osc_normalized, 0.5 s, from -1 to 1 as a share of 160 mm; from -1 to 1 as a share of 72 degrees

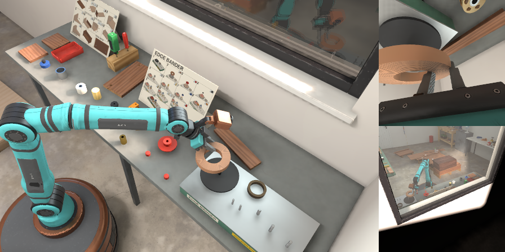R 612 -582 174, 43 -50 -76, 76 65 0, 28. Base. Camera -23 -933 1175, 51 38 -77, 62 -79 2

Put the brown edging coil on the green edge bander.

[0.013, -0.142, -0.061, -0.001, 0.000, -0.004, 0.66, 0.000, 0.000, 0.000]
